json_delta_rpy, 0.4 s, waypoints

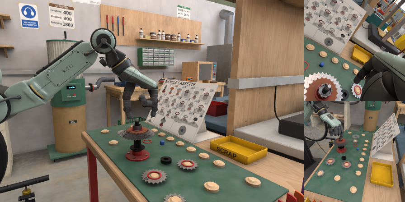R 603 9 181, 0 -1 -100, 100 9 0, 42, tips 19 14 148, 20 98 150, 8 53 90, -13 48 80. Base. Camera 456 -625 340, 27 95 -18, 96 -28 0

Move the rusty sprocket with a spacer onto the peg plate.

{"arm": {"position": {"x": -4.7, "y": 49.2, "z": -26.0}, "rotation": {"roll": 0.3, "pitch": 0.1, "yaw": 0.2}, "thumb": {"thumb_x": 0.0, "thumb_y": -0.4, "thumb_z": 0.0}, "index": {"index_x": 0.0, "index_y": 0.2, "index_z": 0.0}, "middle": {"middle_x": 0.0, "middle_y": 0.2, "middle_z": -0.3}, "ring": {"ring_x": 0.0, "ring_y": 0.0, "ring_z": 0.1}}}
